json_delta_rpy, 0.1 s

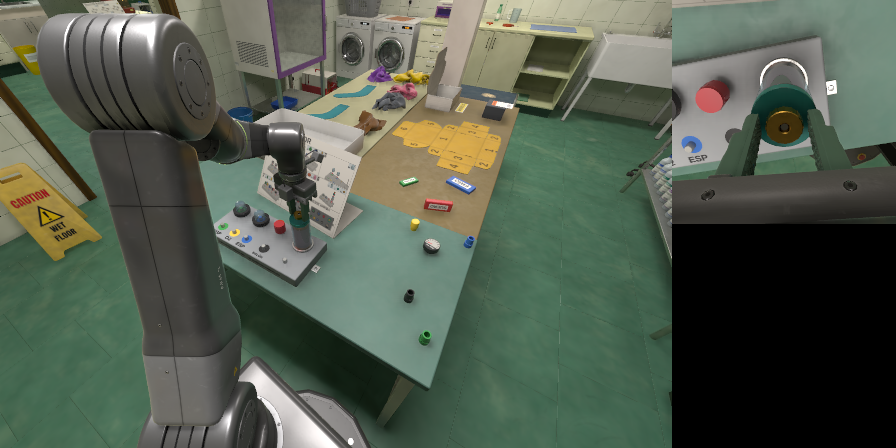R 308 -442 177, 0 0 -100, -100 -1 0, 39. Base. Head -52 45. Camera -119 -66 696, 43 -56 -71, -79 -62 0

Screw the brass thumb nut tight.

{"arm": {"position": {"x": 0.1, "y": 0.0, "z": -0.5}, "rotation": {"roll": 0.0, "pitch": 0.0, "yaw": 11.9}}}
